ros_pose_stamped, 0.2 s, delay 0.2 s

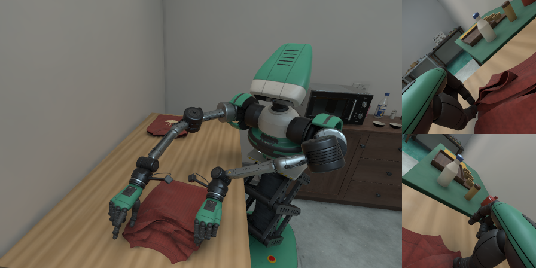R 811 -82 853, 33 16 -93, 83 41 37, 44, tips 15 7 125, 15 87 126, 6 43 75, -10 40 66, -21 39 60. L 648 98 833, 32 16 -93, -83 -43 -36, 0, tips 15 -38 123, 17 -54 124, 7 -45 63, -10 -43 56, -22 -42 51. Base. Camera 988 438 1434, -63 -66 -42, -74 68 4
right_pose: {position: {x: 0.8114, y: -0.0825, z: 0.8534}, orientation: {x: 0.518, y: 0.835, z: 0.159, w: 0.100}}
right_gripper: {position: 0.0439}
right_thumb: {thumb_x: 0.0149, thumb_y: 0.0065, thumb_z: 0.1246}
right_index: {index_x: 0.0151, index_y: 0.0874, index_z: 0.1259}
right_middle: {middle_x: 0.0061, middle_y: 0.0435, middle_z: 0.0745}
right_ring: {ring_x: -0.0098, ring_y: 0.0403, ring_z: 0.0660}
right_little: {little_x: -0.0213, little_y: 0.0393, little_z: 0.0597}
left_pose: {position: {x: 0.6482, y: 0.0979, z: 0.8331}, orientation: {x: -0.840, y: 0.510, z: -0.098, w: 0.157}}
left_gripper: {position: 0.0000}
left_thumb: {thumb_x: 0.0154, thumb_y: -0.0383, thumb_z: 0.1225}
left_index: {index_x: 0.0166, index_y: -0.0535, index_z: 0.1237}
left_middle: {middle_x: 0.0065, middle_y: -0.0449, middle_z: 0.0625}
left_ring: {ring_x: -0.0104, ring_y: -0.0426, ring_z: 0.0556}
left_little: {little_x: -0.0219, little_y: -0.0419, little_z: 0.0506}
base: {forward: 0.0000, left: 0.0000, turn_left: 0.000}

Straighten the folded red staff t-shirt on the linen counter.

right_thumb: {thumb_x: 0.0151, thumb_y: 0.0065, thumb_z: 0.1246}
right_index: {index_x: 0.0152, index_y: 0.0876, index_z: 0.1259}
right_middle: {middle_x: 0.0060, middle_y: 0.0434, middle_z: 0.0746}
right_ring: {ring_x: -0.0099, ring_y: 0.0409, ring_z: 0.0657}
right_little: {little_x: -0.0211, little_y: 0.0393, little_z: 0.0598}
left_pose: {position: {x: 0.6509, y: 0.1011, z: 0.8446}, orientation: {x: -0.843, y: 0.511, z: -0.087, w: 0.143}}
left_thumb: {thumb_x: 0.0157, thumb_y: -0.0445, thumb_z: 0.1204}
left_index: {index_x: 0.0178, index_y: -0.0476, index_z: 0.1217}
left_middle: {middle_x: 0.0065, middle_y: -0.0444, middle_z: 0.0632}
left_ring: {ring_x: -0.0106, ring_y: -0.0426, ring_z: 0.0556}
left_little: {little_x: -0.0212, little_y: -0.0411, little_z: 0.0512}
base: {forward: 0.0001, left: 0.0001, turn_left: 0.000}
